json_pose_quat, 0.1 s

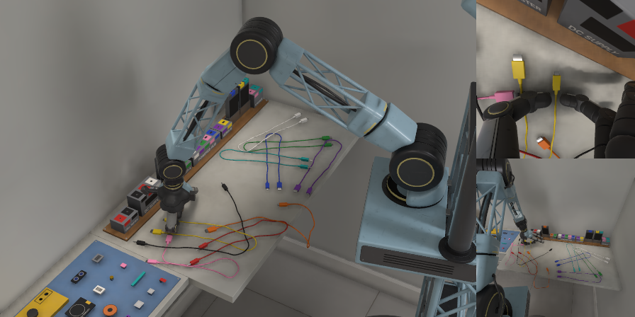R 753 -20 825, 6 -15 -99, 9 -98 15, 13, tips 0 -19 157, 30 123 159, 0 17 160, -30 125 157. Base. Camera 116 1435 2290, 22 -76 -61, -96 -27 -2
{"arm": {"position": [0.753, -0.020, 0.825], "rotation": [0.075, 0.996, 0.047, 0.025], "gripper": 0.013, "thumb": [0.000, -0.019, 0.157], "index": [0.030, 0.123, 0.159], "middle": [0.000, 0.017, 0.160], "ring": [-0.030, 0.125, 0.157]}, "base": [0.000, 0.000, 0.000]}

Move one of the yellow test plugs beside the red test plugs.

{"arm": {"position": [0.753, -0.021, 0.824], "rotation": [0.077, 0.996, 0.047, 0.025], "gripper": 0.015, "thumb": [0.000, -0.020, 0.159], "index": [0.030, 0.124, 0.157], "middle": [0.000, 0.018, 0.160], "ring": [-0.030, 0.124, 0.157]}}
